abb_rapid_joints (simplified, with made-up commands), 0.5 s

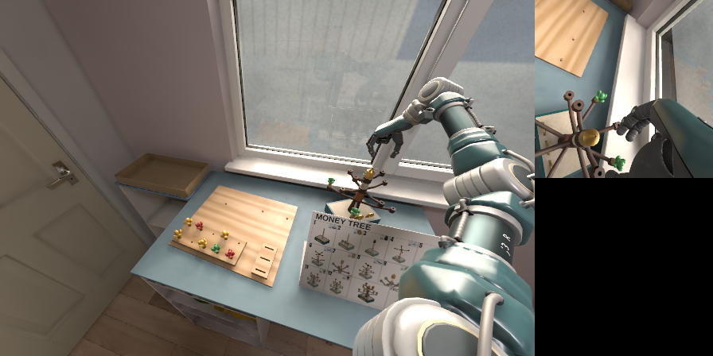R joints 90 83 -66 44 93 -92 -62, 398 -699 1262, -16 -14 -98, 90 38 -21, 45, tips 15 17 125, 24 77 126, 6 77 125, -10 41 66, -22 39 59. Torso joints 886. Base. Head -30 40. Camera 126 -51 1617, 66 -38 -64, -50 -87 0
MoveAbsJ [89.7,82.9,-65.9,44.4,93.3,-91.6,-62.5], v10, fine, tool0;
g_MoveTo 44.7;
Set_thumb [15.1,17.0,124.6];
Set_index [23.8,76.6,125.7];
Set_middle [6.0,76.8,125.5];
Set_ring [-9.7,40.6,65.9];
Set_little [-21.6,38.7,59.2];
Set_torso [886.1];
Set_base [0.0,0.0,0.0];
Set_head [-30.0,39.9];

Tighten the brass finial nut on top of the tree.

MoveAbsJ [91.9,79.0,-67.8,42.6,92.4,-100.8,-79.1], v50, fine, tool0;
g_MoveTo 44.6;
Set_thumb [15.0,17.1,124.6];
Set_index [23.8,76.4,125.6];
Set_middle [6.0,77.6,125.5];
Set_ring [-9.8,40.7,65.4];
Set_little [-20.5,38.7,58.6];
